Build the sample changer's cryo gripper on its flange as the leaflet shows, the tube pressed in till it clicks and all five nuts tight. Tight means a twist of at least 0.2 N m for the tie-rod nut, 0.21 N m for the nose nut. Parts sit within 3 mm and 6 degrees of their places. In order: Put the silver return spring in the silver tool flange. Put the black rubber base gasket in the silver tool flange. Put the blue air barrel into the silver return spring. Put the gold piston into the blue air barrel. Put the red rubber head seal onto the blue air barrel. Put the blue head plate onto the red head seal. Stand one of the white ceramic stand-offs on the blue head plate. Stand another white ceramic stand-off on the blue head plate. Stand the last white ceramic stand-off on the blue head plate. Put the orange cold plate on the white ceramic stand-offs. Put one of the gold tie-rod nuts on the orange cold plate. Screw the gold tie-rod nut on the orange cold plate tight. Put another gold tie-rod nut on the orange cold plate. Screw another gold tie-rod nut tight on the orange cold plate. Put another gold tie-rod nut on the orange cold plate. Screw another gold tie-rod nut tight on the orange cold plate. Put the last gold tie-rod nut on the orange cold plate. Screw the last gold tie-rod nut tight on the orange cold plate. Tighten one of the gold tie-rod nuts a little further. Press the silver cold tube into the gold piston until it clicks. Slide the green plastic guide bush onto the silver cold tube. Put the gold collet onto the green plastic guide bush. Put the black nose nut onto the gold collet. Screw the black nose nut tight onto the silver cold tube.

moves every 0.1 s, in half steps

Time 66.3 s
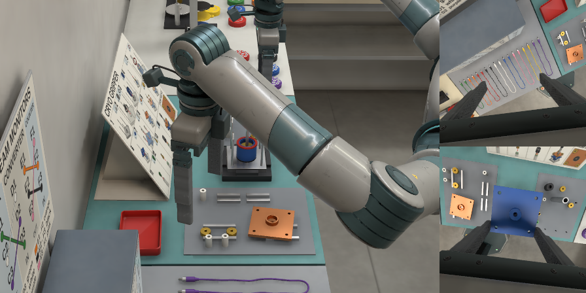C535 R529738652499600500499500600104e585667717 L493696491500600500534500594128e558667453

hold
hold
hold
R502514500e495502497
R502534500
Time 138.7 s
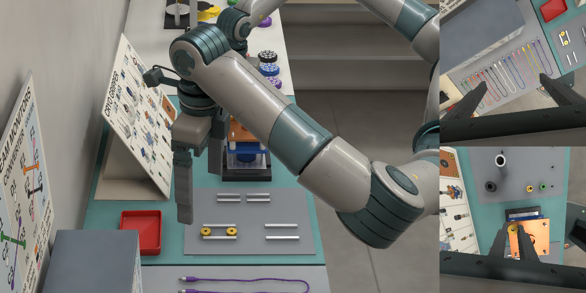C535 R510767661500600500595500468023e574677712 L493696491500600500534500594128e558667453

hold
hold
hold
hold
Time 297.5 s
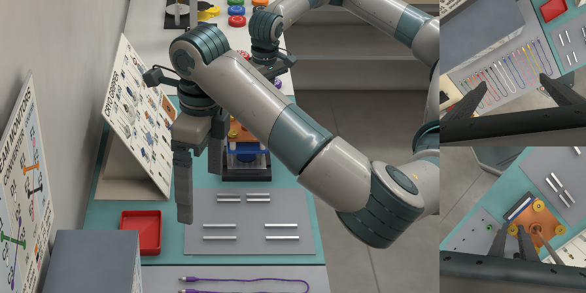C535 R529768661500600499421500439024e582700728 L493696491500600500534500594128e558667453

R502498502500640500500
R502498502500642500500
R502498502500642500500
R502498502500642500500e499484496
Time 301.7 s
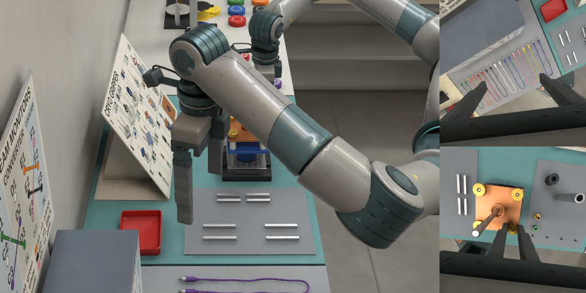C535 R529768661500600500503500600024e583693727 L493696491500600500534500594128e558668453

R502498502500602500500
R502498502500626500500
R502498502500642500500
R502498502502646500500e498478492
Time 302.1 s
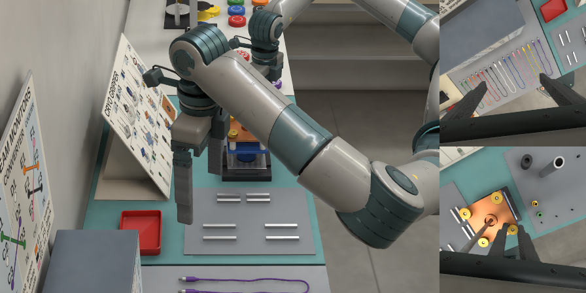C535 R529768661500600500562500579024e583690727 L493696491500600500534500594128e558668453

R502498502502648500500
R504498501502644500500
R504498501500604500500
R504498501500558500500
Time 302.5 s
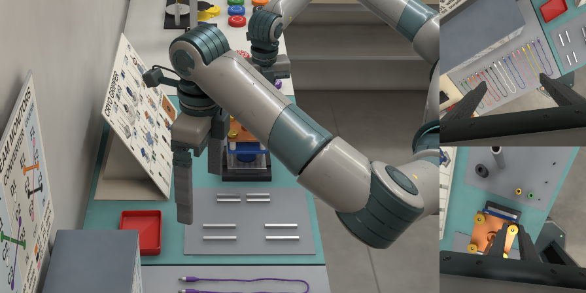C535 R529768661500600500599500513024e583687726 L493696491500600500534500594128e558667453

R504498501500522500500
hold
hold
hold
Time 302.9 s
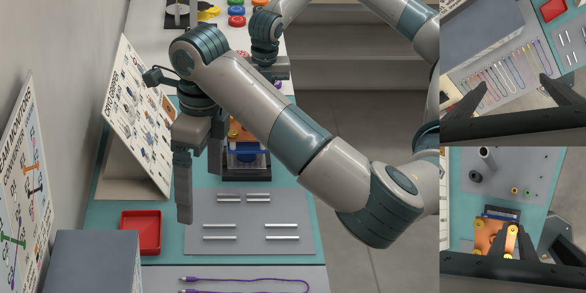C535 R529768661500600500600500505023e583686726 L493696491500600500534500594128e558667453

R504498501500502500511
hold
R502498502
hold
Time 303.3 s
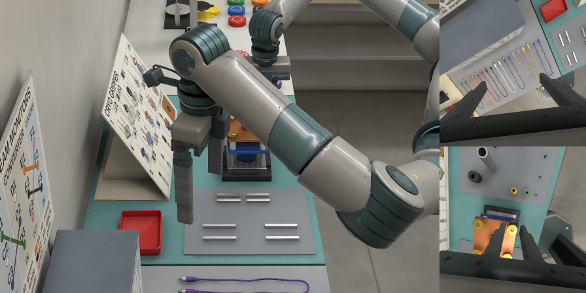C535 R530768661500600500600500504034e583686726 L493696491500600500534500594128e558667453

R500490502
R502474500
R496462501500492500500e500478492
R490456500500478500500
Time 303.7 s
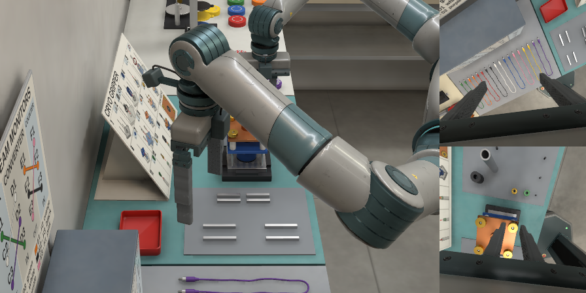C535 R529764661500600500600500506034e584685725 L493696491500600500534500594128e558668453

R482464500500466500500
R476476501500458500500
R474488502500454500500
R474494502500454500500
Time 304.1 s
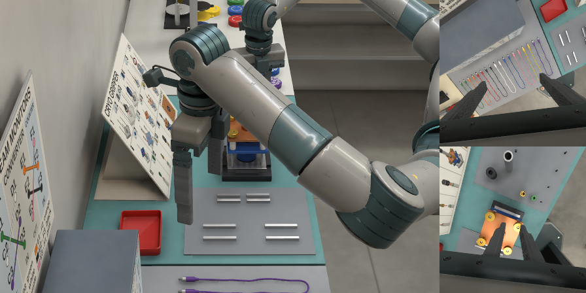C535 R525760661501600500596499529034e582683723 L493696491500600500534500594128e558667453

R474496502500454502500
R473498500500454502500
R473498500500452502500
R473498500500452500500
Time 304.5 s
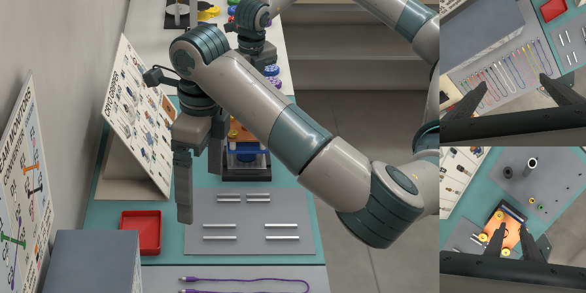C535 R520760661500600501585499553034e580685722 L493696491500600500534500594128e558667453

R474496502500452500500
R474498502500452500500
R472498502500454502500
R473498500500454502500
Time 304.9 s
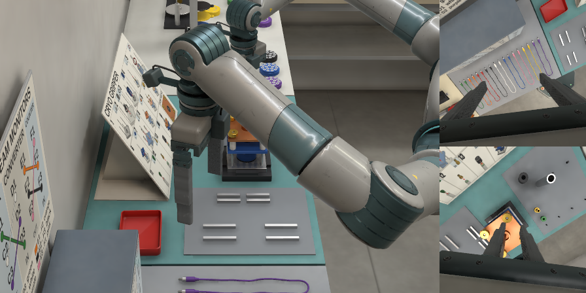C535 R515760661500600501567499574034e577687720 L493696491500600500534500594128e558668453

R473500500498454502500
R476508501498454500500
R478518503500462500500
R486528501500472500500
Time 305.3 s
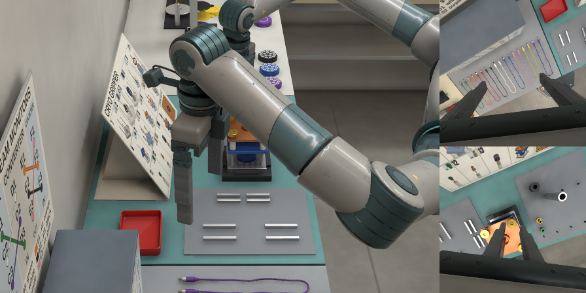C535 R511762661500600500547500588034e574690718 L493696491500600500534500594128e559668453

R492532500500484502500e488514492
R498532500
R502526502
hold
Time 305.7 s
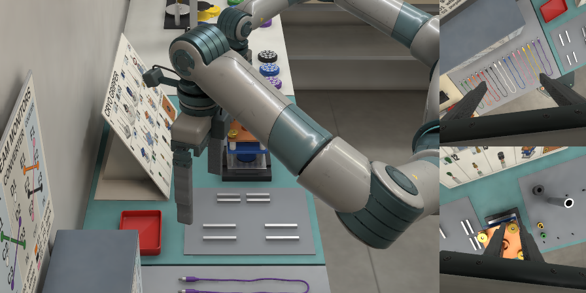C535 R510767661500600500543500590034e573692718 L493696491500600500534500594128e559667453

R502506502
hold
hold
hold
R502498502500500500478
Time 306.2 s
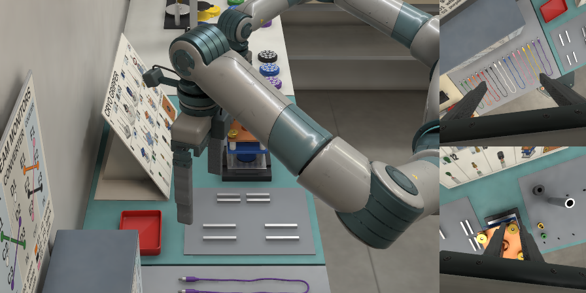C535 R510768661500600500543500590034e573693718 L493696491500600500534500594128e559667453

hold
hold
hold
R502498502500514500500
R502498502500536500500
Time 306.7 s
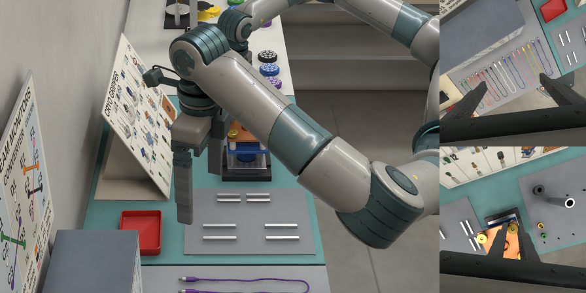C535 R510768661500600500544500590025e573693718 L493696491500600500534500594128e559667453

R502498502500566500500
R502498502500592500500
R502498502500608500500
R502498502500614500500
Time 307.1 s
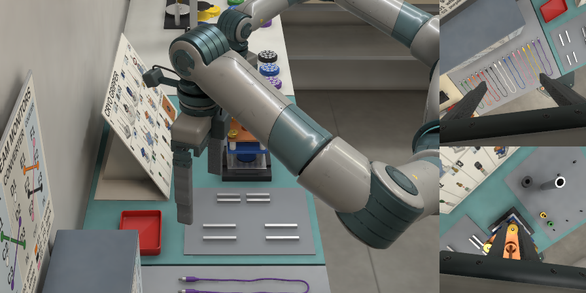C535 R510768661500600500578500562025e573691717 L493696491500600500534500594128e559667453

R502498502500618500500
R502498502500620500500e498480490
R504498501500620500500
R504498501500618500500
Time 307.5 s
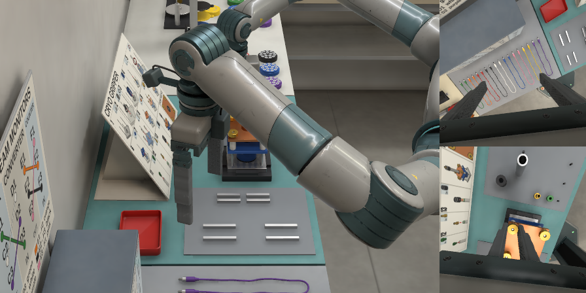C535 R510768661500600500600500500023e573688717 L493696491500600500534500594128e558668453

R504498501500600500500
R504498501500566500500
hold
hold
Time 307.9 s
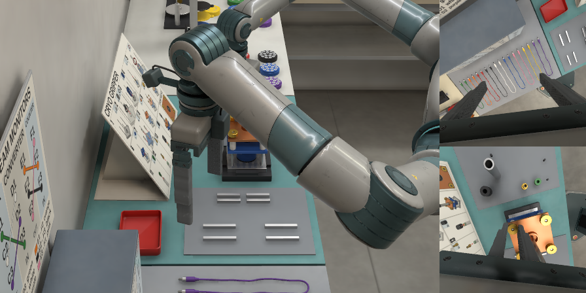C535 R510768661500600500591500459023e574686716 L493696491500600500534500594128e559668453

hold
hold
R504498501500502500510
R504498501500502500509
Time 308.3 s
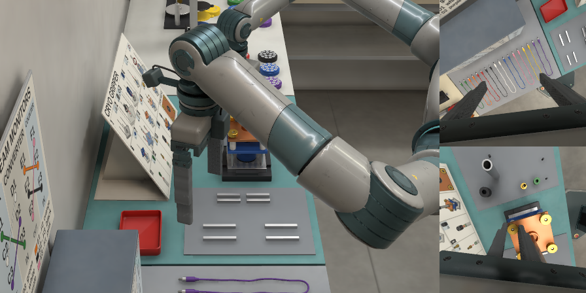C535 R510768661500600500590500457033e574686716 L493696491500600500534500594128e559668453

R502498502500496500500
R502500502500476500500
R502500500500450500500
R502498500500420500500
